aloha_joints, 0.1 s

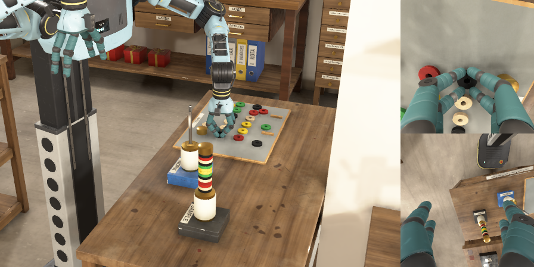R joints 171 81 -138 114 -67 115 123, 343 -379 452, 0 0 -100, 0 100 0, 112, tips 19 -66 131, 19 66 131, -19 66 131, -19 -66 131. L joints 55 46 -88 98 62 -71 76, 422 191 26, 0 0 -100, -94 -34 0, 1, tips 20 7 129, 19 -10 129, -19 -11 130, -19 11 129. Torso joints 870. Base. Camera 1265 -1345 953, -45 76 -47, 85 52 1
[0.960, 0.808, -1.535, 1.715, 1.079, -1.238, 1.334, 0.01, 0.020, 0.007, 0.129, 0.019, -0.010, 0.129, -0.019, -0.011, 0.130, -0.019, 0.011, 0.129, 2.982, 1.419, -2.411, 1.992, -1.169, 2.010, 2.151, 1.00, 0.019, -0.066, 0.131, 0.019, 0.066, 0.131, -0.019, 0.066, 0.131, -0.019, -0.066, 0.131, 0.870, 0.000, 0.000, 0.000]

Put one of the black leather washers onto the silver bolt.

[1.013, 0.821, -1.524, 1.785, 1.115, -1.296, 1.373, 0.00, 0.019, -0.004, 0.124, 0.019, 0.007, 0.120, -0.019, 0.010, 0.120, -0.019, -0.007, 0.120, 2.983, 1.423, -2.411, 1.995, -1.171, 2.012, 2.152, 1.00, 0.019, -0.066, 0.131, 0.019, 0.066, 0.131, -0.019, 0.066, 0.131, -0.019, -0.066, 0.131, 0.870, 0.000, 0.000, 0.000]
